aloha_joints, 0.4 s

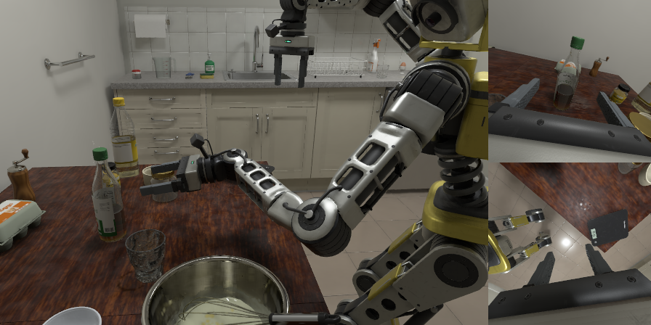R joints 136 -1 -115 75 -39 83 150, 409 54 1120, 1 0 -100, 100 4 1, 60. L joints 23 42 -30 97 -28 -65 -102, 581 422 918, 79 59 -17, 60 -80 0, 110. Torso joints 385. Camera -11 911 1261, 51 -77 -38, -83 -56 1
[0.398, 0.741, -0.522, 1.694, -0.496, -1.141, -1.775, 1.00, 2.366, -0.024, -2.001, 1.304, -0.689, 1.455, 2.626, 0.54, 0.385]

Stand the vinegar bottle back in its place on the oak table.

[0.372, 0.739, -0.494, 1.772, -0.491, -1.193, -1.816, 1.00, 2.366, -0.024, -2.002, 1.306, -0.690, 1.453, 2.627, 0.54, 0.385]
